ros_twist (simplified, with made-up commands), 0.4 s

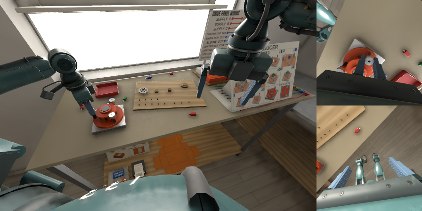R 408 -86 219, 0 0 -100, 0 -100 0, 110. L 365 385 81, 0 0 -100, 58 82 0, 23. Base. Camera 109 21 427, 71 19 -68, 26 -97 0

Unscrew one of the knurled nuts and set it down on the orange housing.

right_twist: {linear: {x: 0.000, y: 0.000, z: 0.000}, angular: {x: 0.00, y: 0.00, z: 0.00}}
right_gripper: {position: 0.110}
left_twist: {linear: {x: 0.001, y: -0.002, z: 0.000}, angular: {x: -0.01, y: 0.01, z: 1.94}}
left_gripper: {position: 0.018}
cmd_vel: {linear: {x: 0.000, y: 0.000}, angular: {z: 0.000}}
